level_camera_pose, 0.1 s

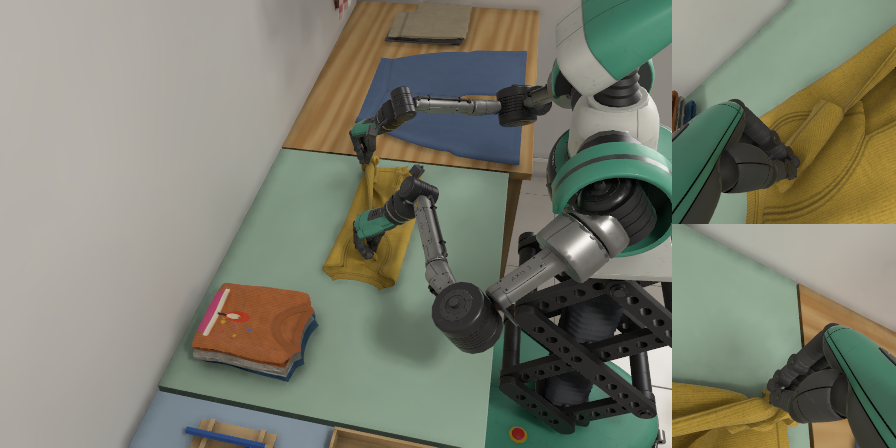R 19 997 1303, 0 100 1, -80 -1 60, 0, tips 14 40 125, 23 49 125, 3 50 125, -12 47 122, -28 49 109. L 26 1035 1019, 0 100 1, 97 0 -24, 0, tips 13 -43 125, 21 -49 125, 3 -51 127, -13 -47 122, -28 -49 109. Base. Camera 1067, -4 68 73, 100 6 0
R505749576500600501420499560000t500500500i500500500m500500500r500500500l500500500 L507759505500600501597500476000t500500500i500500500m500500500r500500500l500500500 B500500500

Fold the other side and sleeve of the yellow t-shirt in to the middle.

R507751575500600500411499545000t504533484i496481491m501492496l500501500 Lt503480493i498508497m501507496
